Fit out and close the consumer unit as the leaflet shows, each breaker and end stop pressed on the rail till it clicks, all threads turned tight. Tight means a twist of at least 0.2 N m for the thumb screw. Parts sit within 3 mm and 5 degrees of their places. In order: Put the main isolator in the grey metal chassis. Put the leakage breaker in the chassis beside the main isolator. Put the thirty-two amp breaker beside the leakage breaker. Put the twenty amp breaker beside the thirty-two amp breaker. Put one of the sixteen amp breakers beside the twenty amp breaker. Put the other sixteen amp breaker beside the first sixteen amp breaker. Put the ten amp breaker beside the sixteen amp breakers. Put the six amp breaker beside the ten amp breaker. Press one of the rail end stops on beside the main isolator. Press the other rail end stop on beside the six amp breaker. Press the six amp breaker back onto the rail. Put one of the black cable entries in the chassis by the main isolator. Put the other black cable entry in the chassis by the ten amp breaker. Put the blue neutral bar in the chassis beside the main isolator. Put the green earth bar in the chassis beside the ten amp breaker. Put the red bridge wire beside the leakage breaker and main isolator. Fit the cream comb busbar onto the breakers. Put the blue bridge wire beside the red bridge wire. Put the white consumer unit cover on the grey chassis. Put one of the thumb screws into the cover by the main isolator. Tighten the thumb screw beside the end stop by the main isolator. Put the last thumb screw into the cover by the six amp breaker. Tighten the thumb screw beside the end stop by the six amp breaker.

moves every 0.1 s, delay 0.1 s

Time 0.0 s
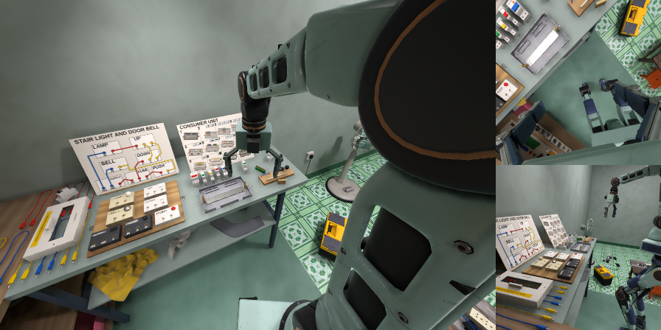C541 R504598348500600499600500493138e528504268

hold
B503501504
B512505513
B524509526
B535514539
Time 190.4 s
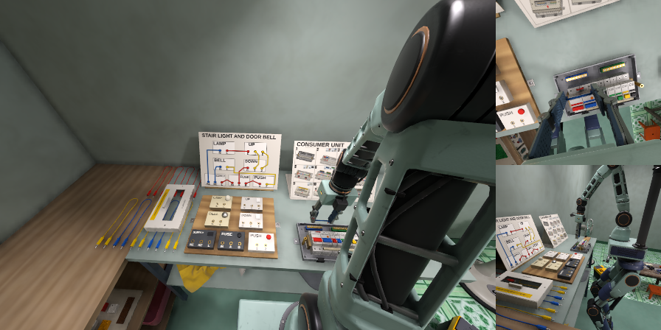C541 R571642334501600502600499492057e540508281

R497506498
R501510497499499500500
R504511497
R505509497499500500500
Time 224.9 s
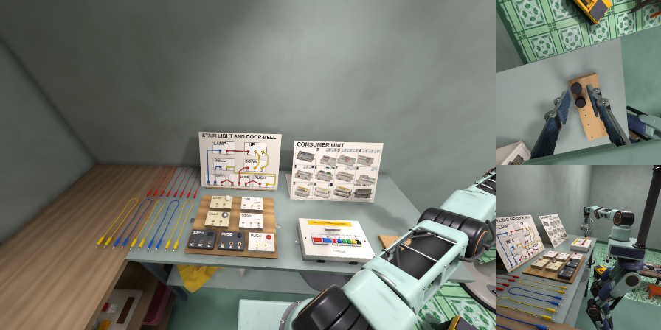C541 R686659324489599489492488401039e614591292

R499500500e495484506 B500499500
R497500500e492473512 B500497500
R495499501e490475513 B500495500
R493500501e489476513 B500493500
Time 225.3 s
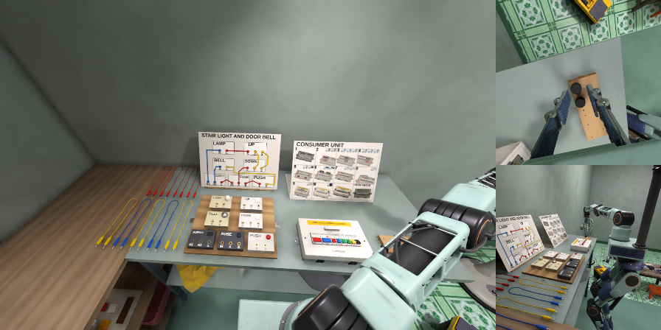C541 R685659324489599489492488401039e613585295

R491500501e489476511 B500491500
R490499501 B500489500
R489499501 B500488500
R489500500 B500489500
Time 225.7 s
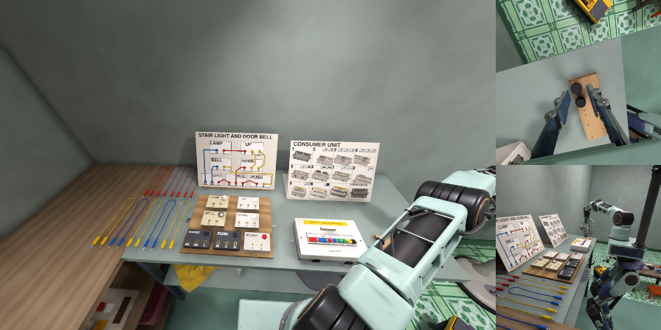C541 R681659324489599489492488401039e607575300

R489500500 B499489500
R490499501 B499490500
R491499501 B500491500
R492500500 B500492500
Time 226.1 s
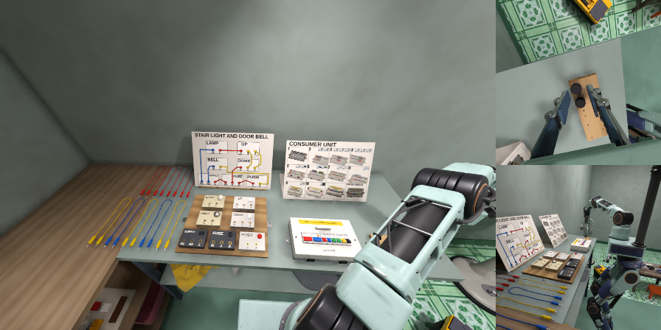C541 R676659325489599489492488401039e603568303

R494500501 B500494500
R497500500 B500497500
hold
hold
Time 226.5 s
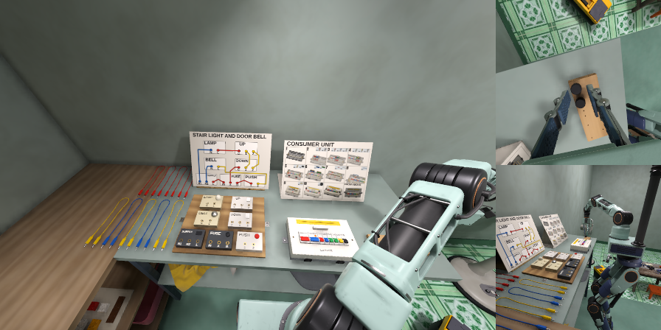C541 R674659325489599489492488401039e602565304

hold
R502502501499500502500
R503504501498500505500
R504508501498500506500
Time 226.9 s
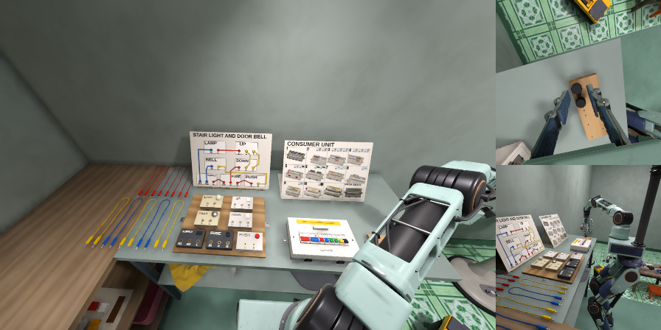C541 R675660325486598487493486401039e605570303

R503510501498500506500
R501509500
R500508499500500502500
hold
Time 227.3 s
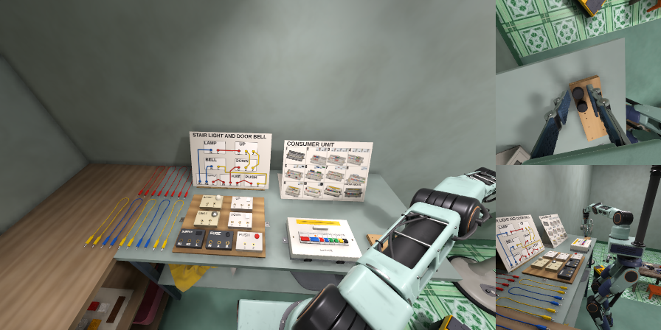C541 R675663325481597486494484401039e609582300

hold
hold
R500500500500500500474
hold
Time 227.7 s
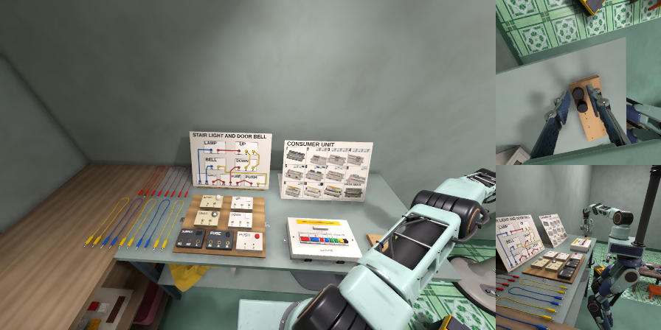C541 R675663325480597486494484401037e610583299

hold
hold
hold
hold
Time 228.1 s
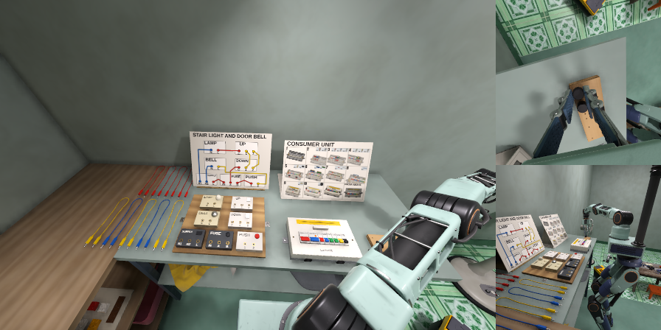C541 R675663325480597486494484401023e610583299

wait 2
R500497500
R500493501
R497486502502498499500
R493480503505495499500
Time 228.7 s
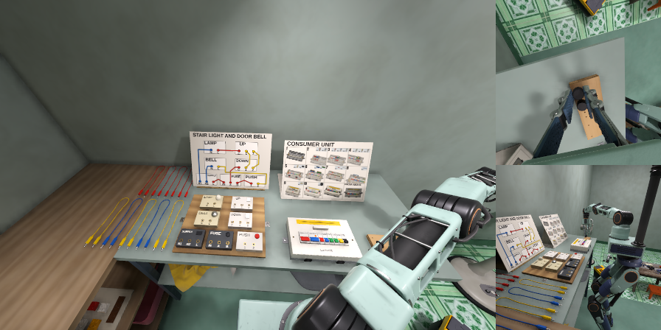C541 R675661325480597487495486401023e608578300

R484474506507492498500
R473474508508490498500
R459476508506492498500
R449481506503495499500
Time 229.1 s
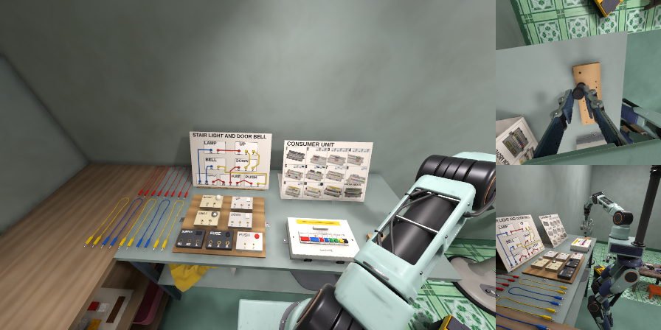C541 R666651328485599495506496400023e600559302

R443484506501497499500
R442486505499498499500
R441487505
R441487505499499500500
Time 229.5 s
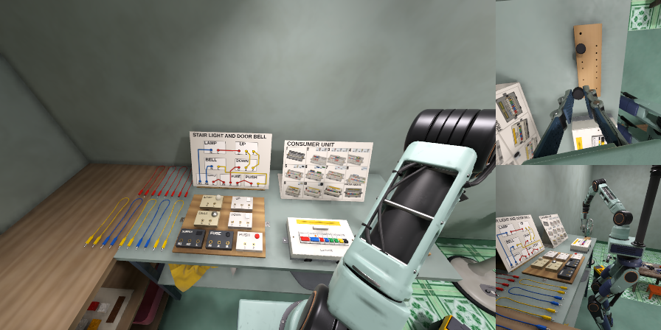C541 R641644332488599497510498401023e580535303

R441487506499498500500
R440487506499498500500
R440488506500498499500
R442489505501497499500
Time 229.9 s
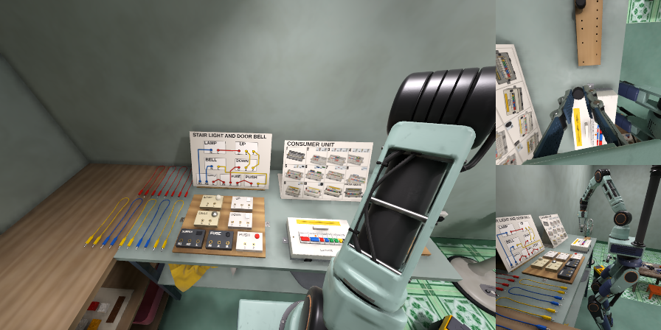C541 R612638335491600496514497401023e557519297

R441490505502495499500
R441492505503493498500
R440494505503491498500
R441496504503491498500
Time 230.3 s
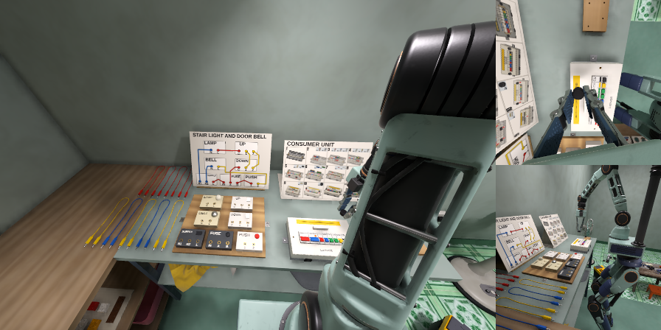C541 R589634337495600499522500402023e546511289

R442500501503492498500
R445505494502493498500
R449514485500495499500
R453521478499498499500
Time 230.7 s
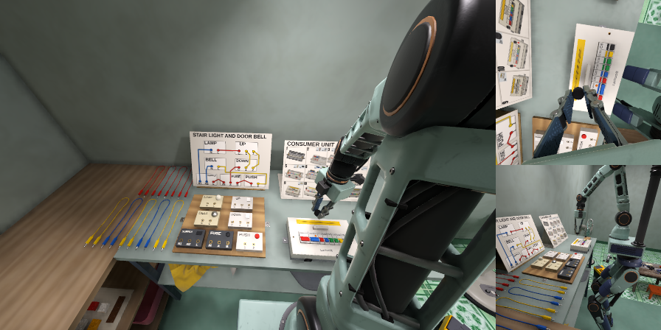C541 R561637335499600502534502406023e536506276

R459523476499499499500
R465522477498499500500
R474516483
R484509490
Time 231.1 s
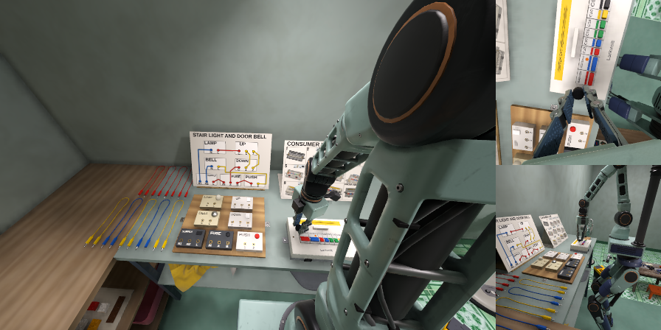C541 R547645326501600500535500406023e534506274

R493504495
hold
hold
hold
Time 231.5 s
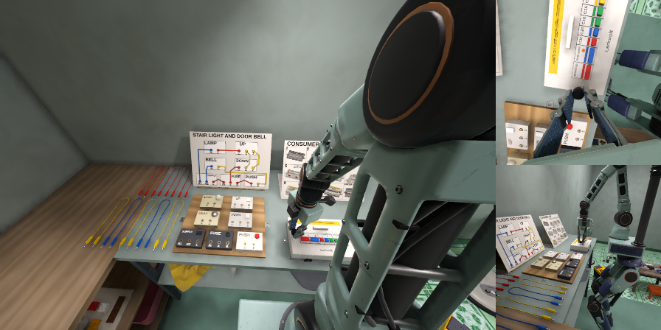C541 R544647324500600500535500406023e533506274

R500501500
hold
R500502499
R500503499
R501504500
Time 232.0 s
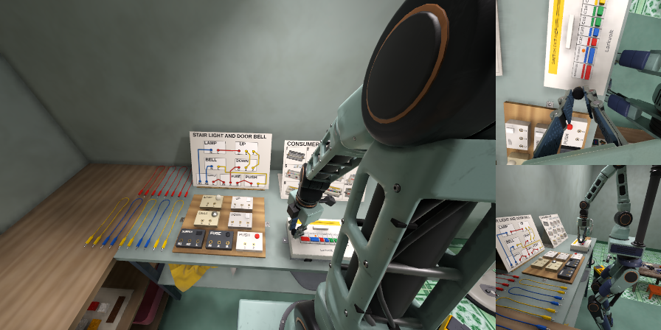C541 R544648324500600500535500406023e533506275

R501504500
R501504499
R500504499
R500504500
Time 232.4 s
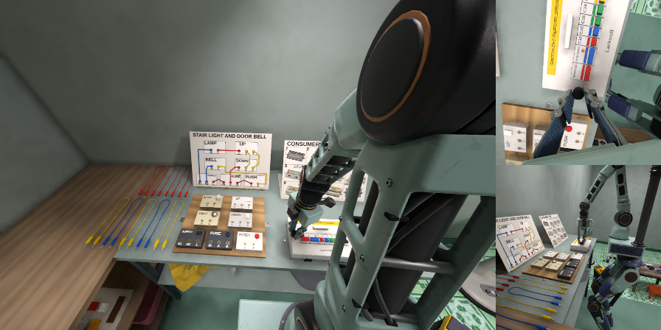C541 R544649324500600500535500406023e533506277

R500504500
R500504500
R500504500
R500503500
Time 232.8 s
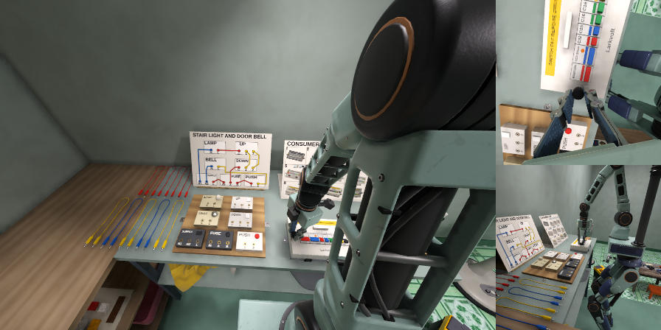C541 R544651324500600500535500406023e532507279

R500502500
hold
hold
hold
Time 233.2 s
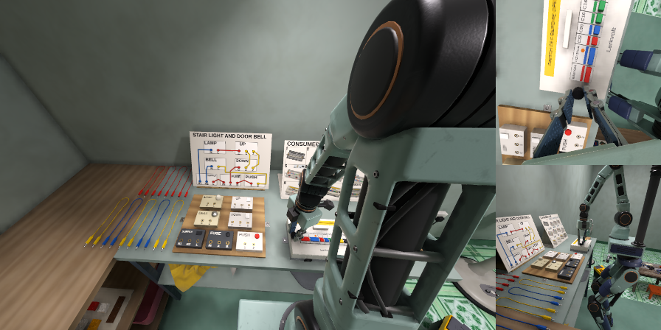C541 R544652324500600500535500406023e532507280

R500502500500500500506
R501503500500504500500
R501503500500523500500
R500501500500543500500
R500501500500552500500
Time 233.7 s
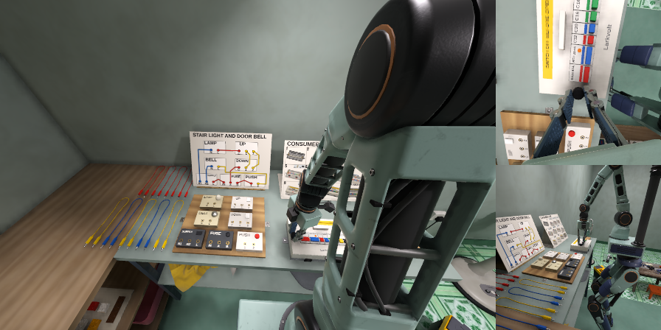C541 R544653324500600499511499401024e531508281

R500501500500554500500
R500501500500554499500
R500501500500546499510
R500501500500510500507
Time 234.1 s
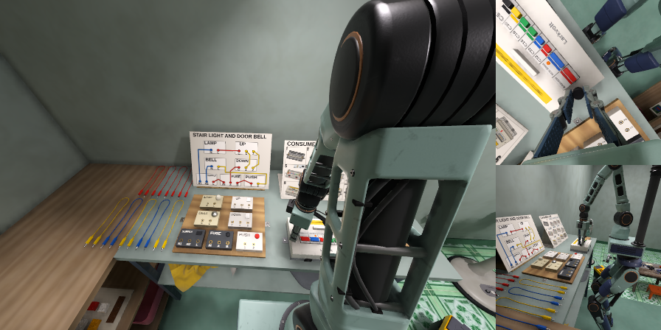C541 R544653324500600499436499423024e527508282

R500501500500470500500
R500500500500451500500
R500499500500451500500
R500500500500470500500
